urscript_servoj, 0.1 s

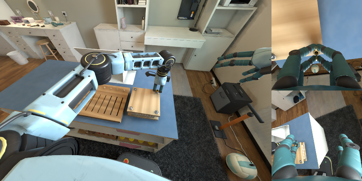R joints 101 68 -76 101 -85 77 -46, 554 -285 1091, 51 27 -82, -7 -93 -35, 112, tips 19 -66 131, 19 66 131, -19 66 131, -19 -66 131. L joints 93 5 -99 62 -83 83 53, 541 -4 878, 0 -1 -100, 100 -5 0, 0, tips 18 5 130, 19 -8 131, -19 -7 130, -19 6 130. Torso joints 629. Base. Head 17 50. Camera 128 20 1331, 62 19 -76, 29 -96 0
servoj([1.7565, 1.1923, -1.3290, 1.7671, -1.4881, 1.3468, -0.7979]) # right
rq_move(0) # right
set_thumb([0.019, -0.066, 0.131]) # right
set_index([0.019, 0.066, 0.131]) # right
set_middle([-0.019, 0.066, 0.131]) # right
set_ring([-0.019, -0.066, 0.131]) # right
servoj([1.6187, 0.0914, -1.7339, 1.0743, -1.4480, 1.4486, 0.9217]) # left
rq_move(255) # left
set_thumb([0.018, 0.005, 0.130]) # left
set_index([0.019, -0.008, 0.131]) # left
set_middle([-0.019, -0.007, 0.130]) # left
set_ring([-0.019, 0.006, 0.130]) # left
set_torso([0.629])
set_base([0.000, 0.000, 0.0000])
set_head([0.2947, 0.8665])

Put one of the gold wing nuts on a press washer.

servoj([1.7575, 1.1917, -1.3288, 1.7686, -1.4886, 1.3478, -0.7959]) # right
set_thumb([0.019, -0.065, 0.131]) # right
set_middle([-0.019, 0.065, 0.131]) # right
set_ring([-0.019, -0.065, 0.131]) # right
servoj([1.6113, 0.0956, -1.7333, 1.0762, -1.4541, 1.4467, 0.7838]) # left
set_thumb([0.018, -0.023, 0.111]) # left
set_index([0.019, 0.035, 0.092]) # left
set_middle([-0.019, 0.034, 0.094]) # left
set_ring([-0.019, -0.033, 0.097]) # left
set_base([0.000, 0.000, -0.0001])
